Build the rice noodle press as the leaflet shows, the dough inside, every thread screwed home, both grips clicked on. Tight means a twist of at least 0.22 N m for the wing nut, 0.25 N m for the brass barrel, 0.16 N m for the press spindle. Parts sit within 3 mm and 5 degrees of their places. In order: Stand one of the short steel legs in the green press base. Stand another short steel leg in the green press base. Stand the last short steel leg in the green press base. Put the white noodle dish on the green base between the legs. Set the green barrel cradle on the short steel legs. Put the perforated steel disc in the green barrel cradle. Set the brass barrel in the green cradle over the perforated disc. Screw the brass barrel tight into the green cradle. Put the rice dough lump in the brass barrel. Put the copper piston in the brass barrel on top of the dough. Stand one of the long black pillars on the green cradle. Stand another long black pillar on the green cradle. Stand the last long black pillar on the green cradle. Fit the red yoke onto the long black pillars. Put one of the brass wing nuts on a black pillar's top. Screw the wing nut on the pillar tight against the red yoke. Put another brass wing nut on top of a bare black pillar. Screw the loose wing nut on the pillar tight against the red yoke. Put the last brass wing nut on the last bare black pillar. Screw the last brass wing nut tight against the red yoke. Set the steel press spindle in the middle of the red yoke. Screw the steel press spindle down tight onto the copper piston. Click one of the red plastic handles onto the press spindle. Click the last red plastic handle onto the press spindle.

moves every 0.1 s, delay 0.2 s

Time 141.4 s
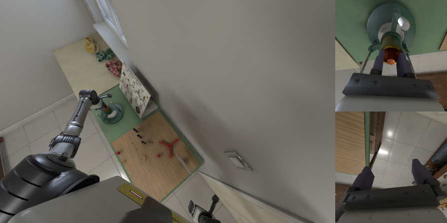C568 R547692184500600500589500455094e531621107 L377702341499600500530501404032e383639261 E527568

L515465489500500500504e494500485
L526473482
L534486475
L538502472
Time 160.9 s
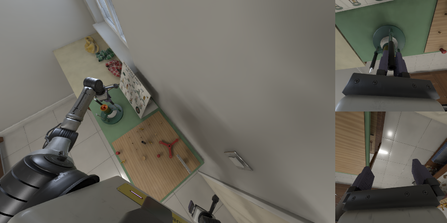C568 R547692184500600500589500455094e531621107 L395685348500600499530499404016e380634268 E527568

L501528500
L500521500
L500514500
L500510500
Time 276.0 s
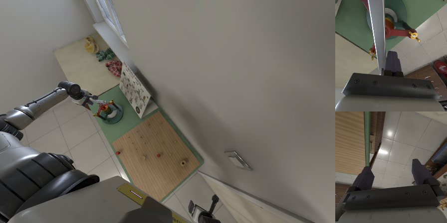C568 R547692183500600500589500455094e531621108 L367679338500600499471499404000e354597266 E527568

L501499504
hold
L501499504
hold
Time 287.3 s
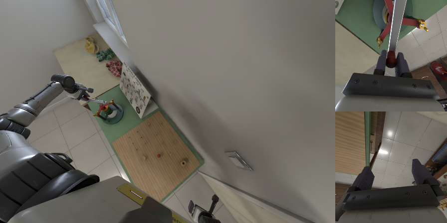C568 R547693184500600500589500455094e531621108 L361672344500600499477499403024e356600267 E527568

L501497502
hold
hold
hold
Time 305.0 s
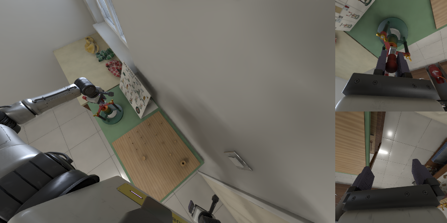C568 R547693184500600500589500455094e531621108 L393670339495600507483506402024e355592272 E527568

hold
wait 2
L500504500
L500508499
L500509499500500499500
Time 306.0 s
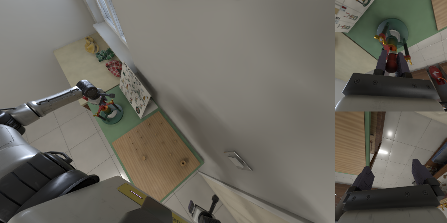C568 R547693184500600500589500455094e531621108 L393675338496600507483506402024e356595272 E527568

L499510498
hold
hold
hold
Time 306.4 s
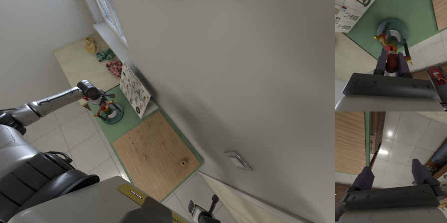C568 R547693184500600500589500455094e531621108 L393675339496600508483507402024e356595271 E527568

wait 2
L500506497
L500503497
L500500497
L500498497
hold
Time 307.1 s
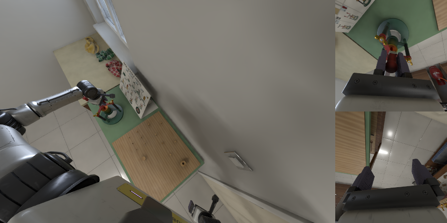C568 R547693184500600500589500455094e531621107 L393675339496600508483507402024e356595271 E527568

L500497498
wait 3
L500500499500500500500
hold
L499500499
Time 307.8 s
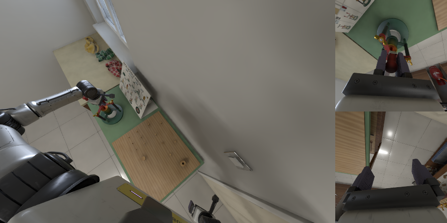C568 R547692184500600500589500455094e531621107 L393675338496600508483507402024e355595271 E527568

hold
L500500500
hold
hold
hold
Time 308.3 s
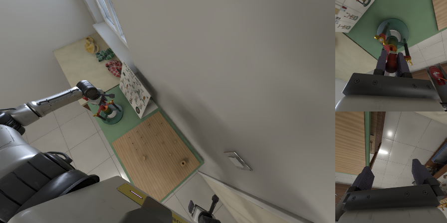C568 R547693184500600500589500455094e531621107 L393675338496600508482507402024e356595271 E527568

L500500500500500500520
hold
hold
hold
hold
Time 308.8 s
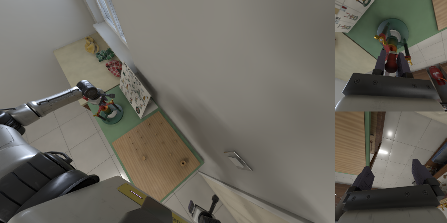C568 R547693184500600500589500455094e531621108 L393675338496600508482507402031e356595271 E527568

hold
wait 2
L499489499
L500477498
L502466496499500500500e493481496
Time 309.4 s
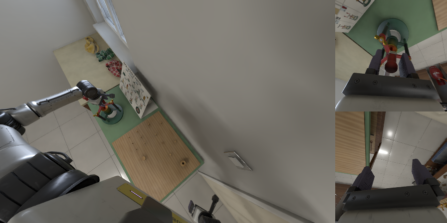C568 R547693184500600500589500455094e531621108 L393675339496600508482507402044e356595271 E527568

L506462490e493492488
L515469478498500499500
L523480466497500499500
L526489462496500498500
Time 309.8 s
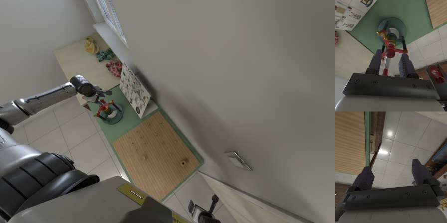C568 R547693184500600500589500455094e531621107 L394662336496600507483506402044e353589269 E527568

L525494464496500498500
L520496469497500498500
L516497476497500499500
L511498483
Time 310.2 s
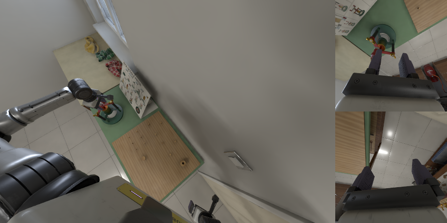C568 R547692184500600500589500455094e531621108 L404655322498600502483502402044e351592261 E527568

L508499490
L504500495499500499500
hold
hold
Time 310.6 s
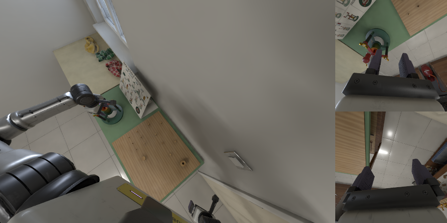C568 R547693184500600500589500455094e531621107 L409654314499600500483500402044e351593259 E527568

hold
hold
hold
hold
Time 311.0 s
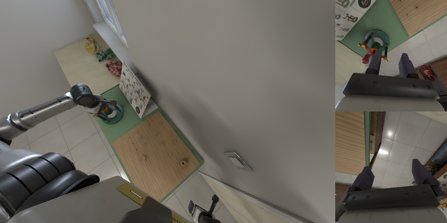C568 R547692184500600500589500455094e531621107 L409654313500600499483499402044e351593259 E527568

hold
hold
hold
hold
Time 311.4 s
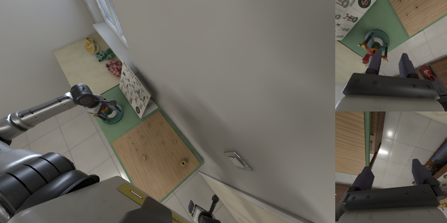C568 R547692184500600500589500455094e531621107 L409654313500600499483499402044e351593259 E527568

hold
hold
hold
hold
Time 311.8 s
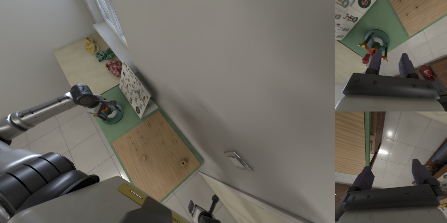C568 R547692184500600500589500455094e531621107 L409654313500600499483499402044e351593259 E527568

done
